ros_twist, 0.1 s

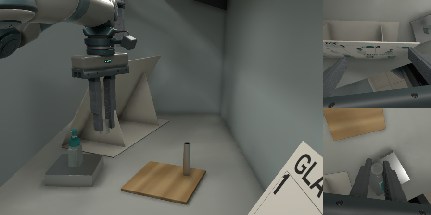R 484 90 143, 1 0 -100, -47 -88 -1, 23. L 404 331 319, 0 0 -100, 0 -100 0, 128. Camera 797 -583 367, -24 94 -24, 97 25 1

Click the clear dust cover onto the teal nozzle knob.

right_twist: {linear: {x: -0.176, y: -0.001, z: 0.058}, angular: {x: 0.00, y: 0.00, z: 0.00}}
right_gripper: {position: 0.000}
left_twist: {linear: {x: 0.000, y: 0.000, z: 0.000}, angular: {x: 0.00, y: 0.00, z: 0.00}}
left_gripper: {position: 0.128}
